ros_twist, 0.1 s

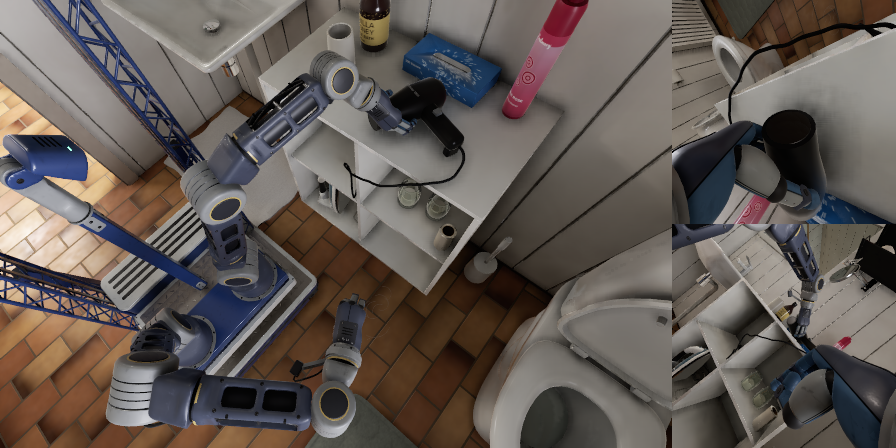R 558 230 759, -27 49 -83, -39 73 56, 0, tips 18 37 68, 15 40 104, 5 37 63, -9 34 56. L 373 627 876, -7 87 -50, -80 25 54, 71, tips 14 2 105, 17 -81 107, 3 -83 105, -10 -80 102. Camera 674 136 1484, -33 27 -90, 75 65 -8

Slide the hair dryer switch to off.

right_twist: {linear: {x: 0.000, y: 0.000, z: 0.000}, angular: {x: 0.00, y: 0.00, z: 0.00}}
right_gripper: {position: 0.000}
right_thumb: {thumb_x: 0.000, thumb_y: 0.000, thumb_z: 0.000}
right_index: {index_x: 0.000, index_y: 0.000, index_z: 0.000}
right_middle: {middle_x: 0.000, middle_y: 0.000, middle_z: 0.000}
right_ring: {ring_x: 0.000, ring_y: 0.000, ring_z: 0.000}
left_twist: {linear: {x: 0.009, y: -0.071, z: 0.115}, angular: {x: 0.00, y: 0.00, z: 0.00}}
left_gripper: {position: 0.076}
left_thumb: {thumb_x: -0.005, thumb_y: 0.024, thumb_z: -0.005}
left_index: {index_x: 0.000, index_y: -0.017, index_z: -0.011}
left_middle: {middle_x: 0.000, middle_y: -0.019, middle_z: 0.000}
left_ring: {ring_x: 0.000, ring_y: -0.036, ring_z: 0.000}
